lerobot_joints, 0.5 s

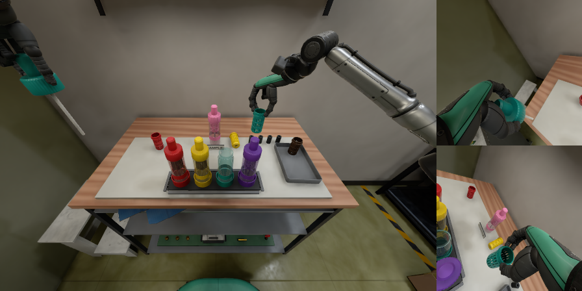R joints 81 44 -57 92 76 -76 7, 574 -146 277, 1 0 -100, 81 58 1, 35, tips 15 21 124, 24 71 125, 6 72 125, -10 42 56, -22 42 51. L joints 154 59 -126 98 82 -107 88, 463 397 419, 0 -1 -100, -41 -91 1, 50, tips 15 -14 124, 24 -78 125, 7 -80 125, -10 -43 56, -22 -42 51. Torso joints 299. Base. Head 0 38. Camera 117 0 522, 75 0 -67, 0 -100 0
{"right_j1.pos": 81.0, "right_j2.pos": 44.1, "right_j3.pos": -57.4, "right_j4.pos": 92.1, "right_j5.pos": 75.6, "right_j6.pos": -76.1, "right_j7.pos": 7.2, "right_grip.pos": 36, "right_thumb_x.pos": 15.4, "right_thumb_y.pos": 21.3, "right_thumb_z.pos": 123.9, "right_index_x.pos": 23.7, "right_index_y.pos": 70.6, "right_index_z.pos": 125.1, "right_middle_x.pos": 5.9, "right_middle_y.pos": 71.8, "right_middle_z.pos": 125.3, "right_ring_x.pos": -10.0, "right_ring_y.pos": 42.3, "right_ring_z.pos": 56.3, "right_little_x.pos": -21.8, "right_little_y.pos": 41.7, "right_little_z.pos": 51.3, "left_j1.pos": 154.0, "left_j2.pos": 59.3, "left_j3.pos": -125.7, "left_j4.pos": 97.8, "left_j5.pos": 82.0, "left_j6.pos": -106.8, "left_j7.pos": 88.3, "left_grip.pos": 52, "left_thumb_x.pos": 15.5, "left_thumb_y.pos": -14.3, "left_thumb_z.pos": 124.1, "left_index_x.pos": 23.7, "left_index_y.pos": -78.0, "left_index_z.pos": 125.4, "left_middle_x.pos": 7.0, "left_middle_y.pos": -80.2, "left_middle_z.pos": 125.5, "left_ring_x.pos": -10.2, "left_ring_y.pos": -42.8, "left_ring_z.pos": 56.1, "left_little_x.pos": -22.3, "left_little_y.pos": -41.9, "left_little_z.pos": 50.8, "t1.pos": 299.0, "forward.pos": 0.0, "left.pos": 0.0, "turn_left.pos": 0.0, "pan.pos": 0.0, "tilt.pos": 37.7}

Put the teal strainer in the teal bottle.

{"right_j1.pos": 82.0, "right_j2.pos": 41.1, "right_j3.pos": -58.7, "right_j4.pos": 106.2, "right_j5.pos": 78.0, "right_j6.pos": -78.4, "right_j7.pos": 13.5, "right_grip.pos": 21, "right_thumb_x.pos": 16.3, "right_thumb_y.pos": 38.1, "right_thumb_z.pos": 120.0, "right_index_x.pos": 22.7, "right_index_y.pos": 63.4, "right_index_z.pos": 123.3, "right_middle_x.pos": 6.4, "right_middle_y.pos": 62.7, "right_middle_z.pos": 122.3, "right_ring_x.pos": -10.5, "right_ring_y.pos": 41.8, "right_ring_z.pos": 56.7, "right_little_x.pos": -21.1, "right_little_y.pos": 41.0, "right_little_z.pos": 52.0, "left_j1.pos": 154.1, "left_j2.pos": 59.3, "left_j3.pos": -125.6, "left_j4.pos": 97.8, "left_j5.pos": 82.0, "left_j6.pos": -106.9, "left_j7.pos": 88.3, "left_grip.pos": 37, "left_thumb_x.pos": 18.8, "left_thumb_y.pos": -58.3, "left_thumb_z.pos": 109.1, "left_index_x.pos": 21.5, "left_index_y.pos": -57.1, "left_index_z.pos": 121.1, "left_middle_x.pos": 5.8, "left_middle_y.pos": -55.2, "left_middle_z.pos": 118.2, "left_ring_x.pos": -10.3, "left_ring_y.pos": -42.9, "left_ring_z.pos": 56.0, "left_little_x.pos": -22.0, "left_little_y.pos": -41.9, "left_little_z.pos": 50.7, "t1.pos": 298.6, "forward.pos": 0.0, "left.pos": 0.0, "turn_left.pos": 0.0, "pan.pos": 0.0, "tilt.pos": 37.7}
